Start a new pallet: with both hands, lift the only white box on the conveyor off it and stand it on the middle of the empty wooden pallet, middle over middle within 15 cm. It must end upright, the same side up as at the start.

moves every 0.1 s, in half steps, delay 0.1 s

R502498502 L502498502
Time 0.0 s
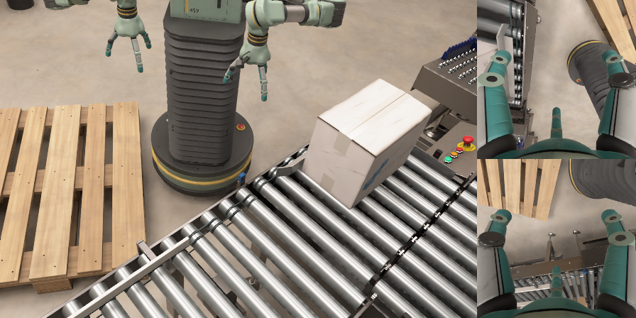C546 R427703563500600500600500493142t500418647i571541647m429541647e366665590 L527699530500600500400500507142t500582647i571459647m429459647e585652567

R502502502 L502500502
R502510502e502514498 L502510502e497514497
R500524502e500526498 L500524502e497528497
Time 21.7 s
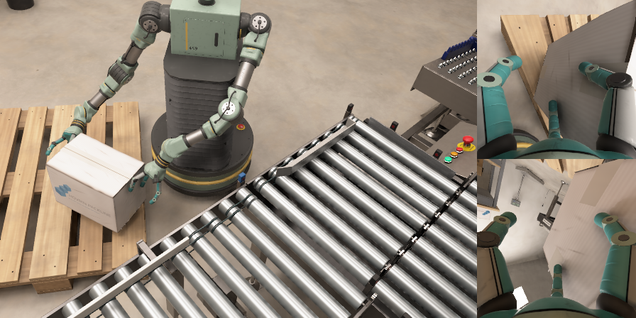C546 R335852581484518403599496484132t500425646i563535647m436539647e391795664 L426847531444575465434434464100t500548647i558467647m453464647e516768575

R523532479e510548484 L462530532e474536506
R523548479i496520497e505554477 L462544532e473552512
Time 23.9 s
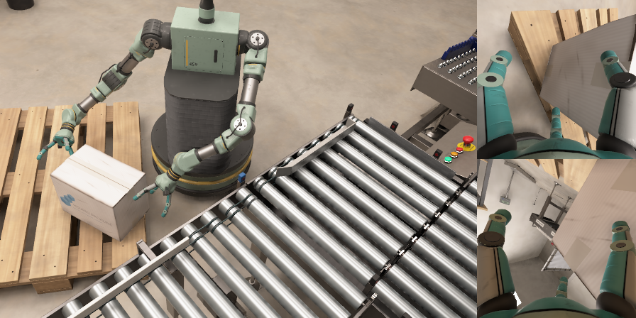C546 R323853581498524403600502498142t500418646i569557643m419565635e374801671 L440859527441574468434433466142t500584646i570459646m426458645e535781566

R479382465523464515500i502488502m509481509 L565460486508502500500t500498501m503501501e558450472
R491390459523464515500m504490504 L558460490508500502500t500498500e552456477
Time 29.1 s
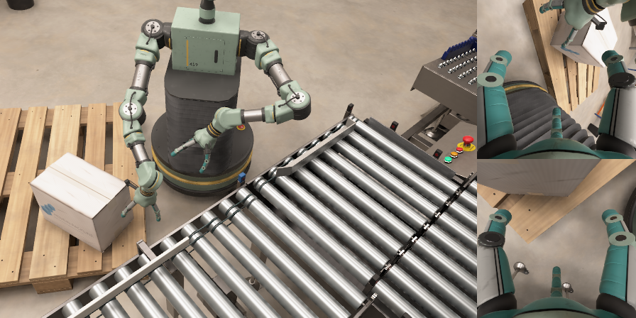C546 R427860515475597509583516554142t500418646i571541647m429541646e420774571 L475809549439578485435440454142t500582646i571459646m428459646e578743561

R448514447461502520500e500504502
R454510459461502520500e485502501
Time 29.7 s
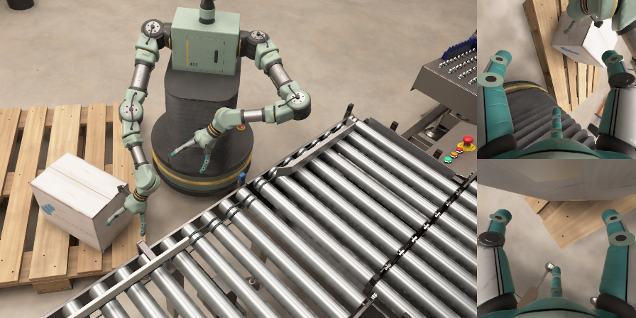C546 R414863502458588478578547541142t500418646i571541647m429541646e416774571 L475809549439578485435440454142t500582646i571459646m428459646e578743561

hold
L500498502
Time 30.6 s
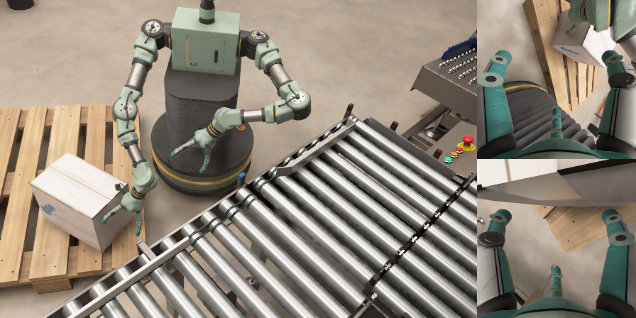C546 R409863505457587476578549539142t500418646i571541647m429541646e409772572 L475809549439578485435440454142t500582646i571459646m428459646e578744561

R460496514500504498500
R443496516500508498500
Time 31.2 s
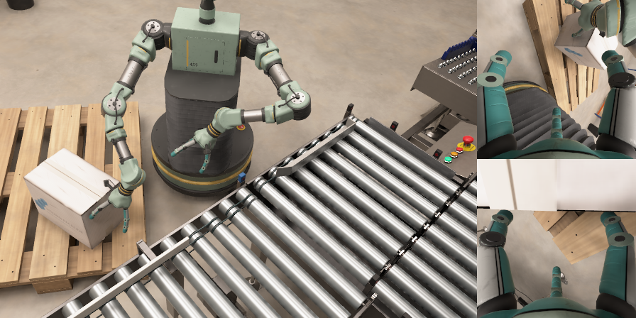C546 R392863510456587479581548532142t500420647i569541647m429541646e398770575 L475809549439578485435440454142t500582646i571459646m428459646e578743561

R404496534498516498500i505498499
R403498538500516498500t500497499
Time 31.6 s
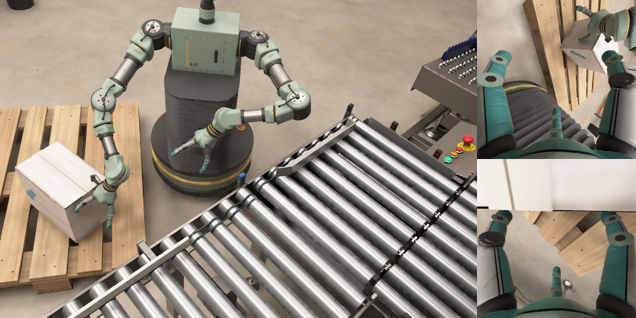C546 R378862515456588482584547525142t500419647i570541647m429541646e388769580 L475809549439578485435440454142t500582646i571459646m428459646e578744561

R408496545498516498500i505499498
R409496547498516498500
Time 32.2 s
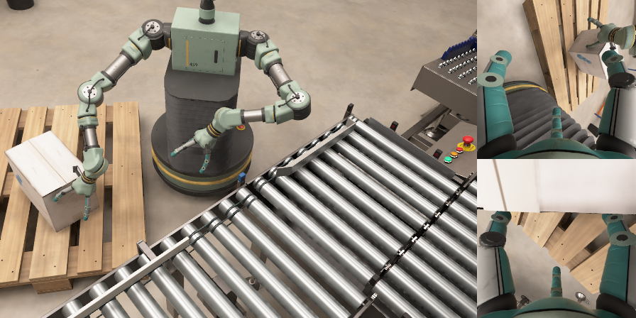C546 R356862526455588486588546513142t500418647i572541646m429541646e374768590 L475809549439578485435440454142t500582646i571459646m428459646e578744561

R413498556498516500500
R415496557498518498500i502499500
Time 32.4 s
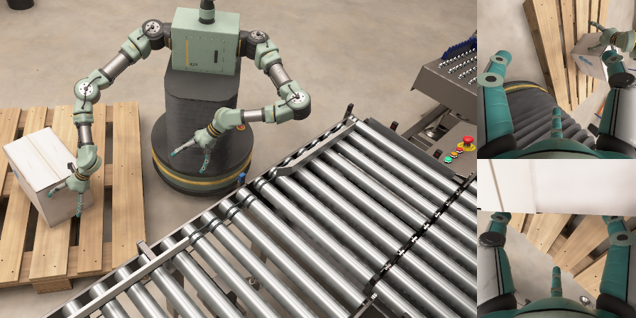C546 R348862530455588487588546509142t500418647i572541646m429541646e370767594 L475809549439578485435440454142t500582646i571459646m428459646e578744561

R417496559498518498500
R426496557498516500500
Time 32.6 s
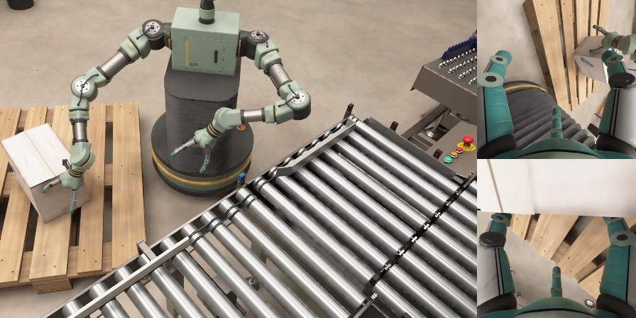C546 R341862535456589489589545505142t500418647i573541646m429541646e367767598 L475809549439578485435440454142t500582646i571459646m428459646e578744561

R437496551500514500500t500498498e477492528
R451496542500512500500
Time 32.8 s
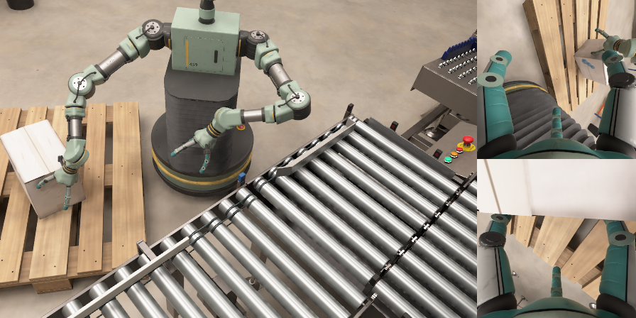C546 R335862540455589490589545501142t500418646i572541647m429541646e364766601 L475809549439578485435440454142t500582646i571459646m428459646e578744561

R461496534500510500500i501500499
Rt500497499
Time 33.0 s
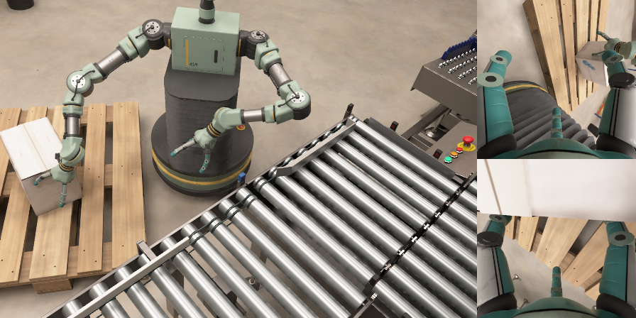C546 R333862542455589491589545499142t500419646i572541647m429541646e363765602 L475809549439578485435440454142t500582646i571459646m428459646e578743561

R487498513
Ri501500500
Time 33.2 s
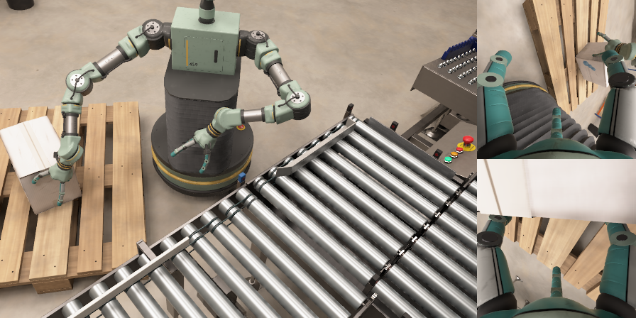C546 R331862543455589491589545498142t500418646i572541646m429541646e362765603 L475809549439578485435440454142t500582646i571459646m428459646e578743561

hold
hold
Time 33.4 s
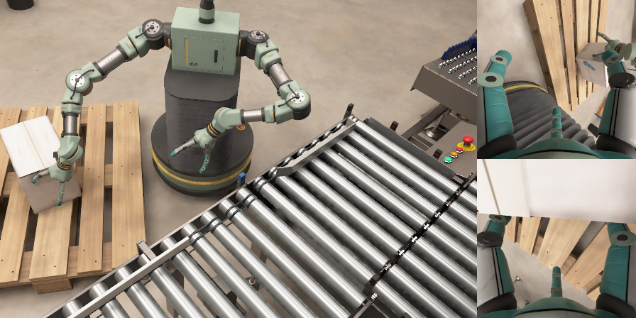C546 R331862543455589491589545498142t500418646i572541646m429541646e362765603 L475809549439578485435440454142t500582646i571459646m428459646e578743561

R506492493t500497500
R513484480
R525464461i499500500
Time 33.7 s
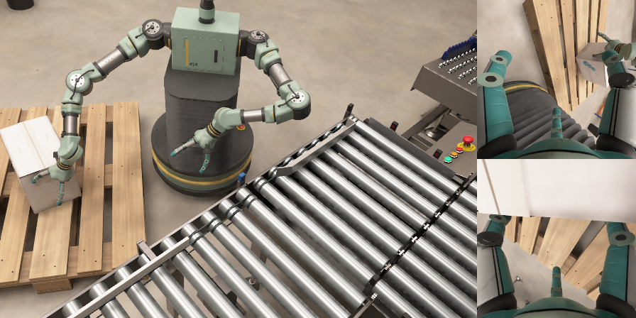C546 R331862542455589492589545498142t500416646i572541646m429541646e363765602 L475809549439578485435440454142t500582646i571459646m428459646e578743561

R534444450t500502500
R534422448
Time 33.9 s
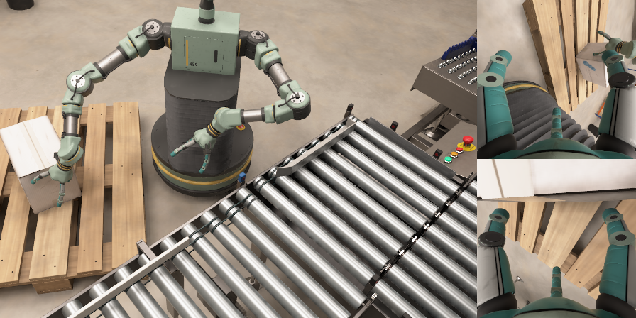C546 R334857537455589492589545498142t500416646i571540646m429541646e364763599 L475809549439578485435440454142t500582646i571459646m428459646e578743561

R531408456 L500496502
R522402464
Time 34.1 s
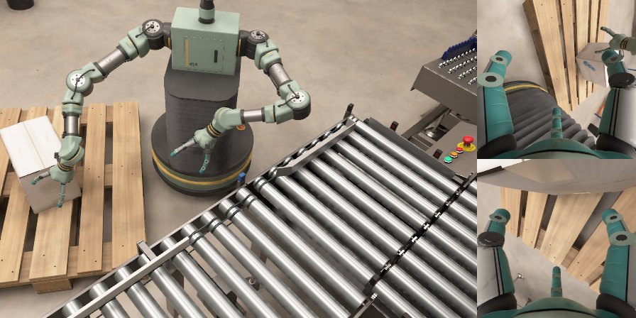C546 R337852533455589492589545498142t500417646i571540646m429541646e364759597 L475809549439578485435440454142t500582646i571459646m428459646e578743561

R518408475
R512426484 L502498502
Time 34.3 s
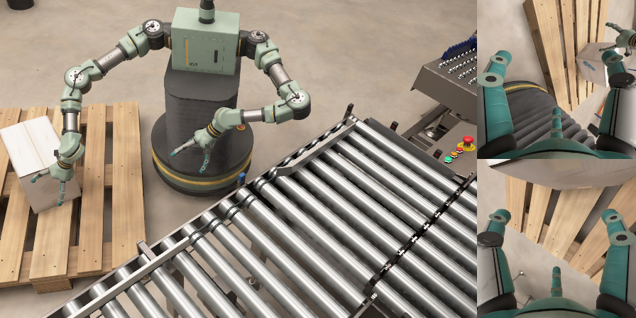C546 R339843530455589492589545498142t500418646i571541646m429541646e363754596 L474809549439578485435440454142t500582646i571459646m428459646e578743561

R508446492
R505468497
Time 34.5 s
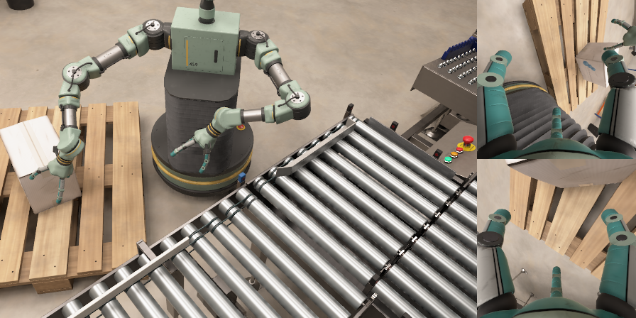C546 R340837529455589492589545498142t500418646i571541646m429541646e362751597 L475809549439578485435440454142t500582646i571459646m428459646e578743561

R502484498
hold
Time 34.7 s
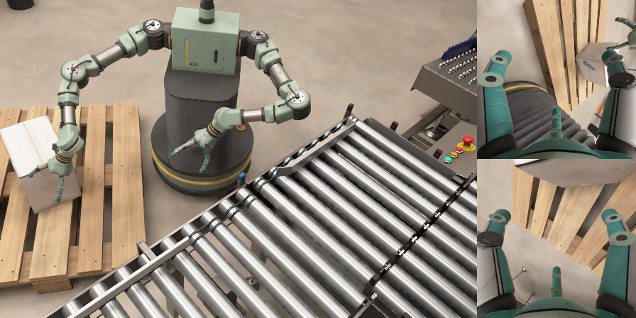C546 R340835528455589492589545498142t500418646i571541646m429541646e362750596 L475809549439578485435440454142t500582646i571459646m428459646e578743561

hold
hold
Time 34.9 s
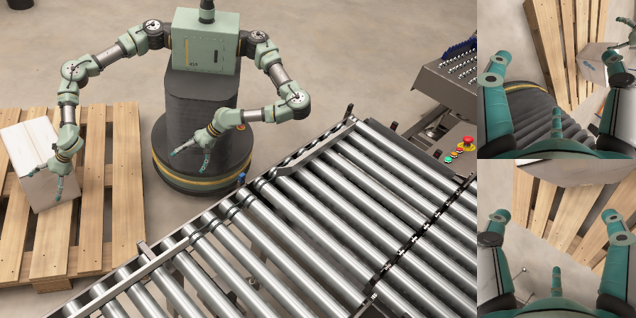C546 R340834528455589492589545498142t500418646i571541646m429541646e362750596 L475809549439578485435440454142t500582646i571459646m428459646e578744561

hold
hold
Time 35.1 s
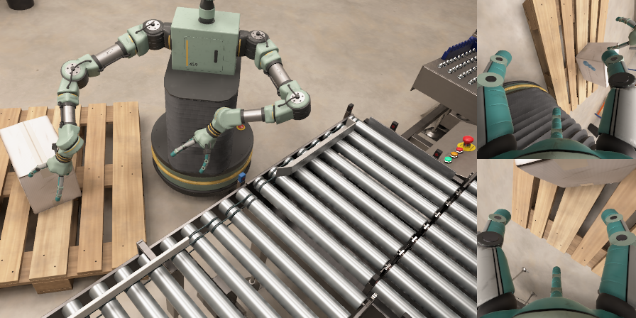C546 R340834528455589492589545498142t500418646i571541646m429541646e362750596 L475809549439578485435440454142t500582646i571459646m428459646e578744561

hold
hold
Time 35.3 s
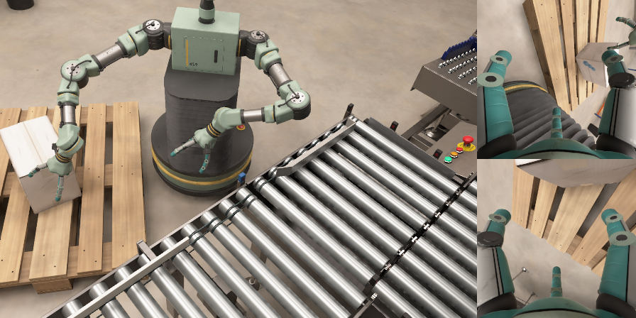C546 R340834528455589492589545498142t500418646i571541646m429541646e362750596 L475809549439578485435440454142t500582646i571459646m428459646e578744561

hold
hold
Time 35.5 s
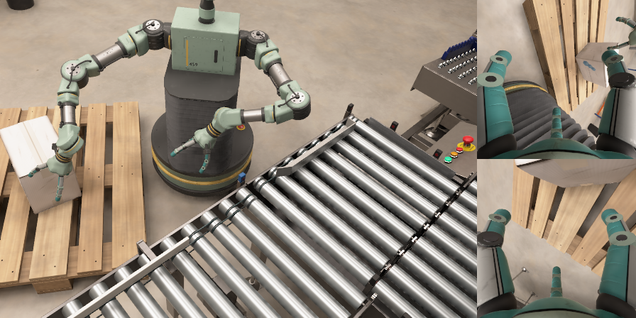C546 R340834528455589492589545498142t500418646i571541646m429541646e362750596 L475809549439578485435440454142t500582646i571459646m428459646e578744561

done
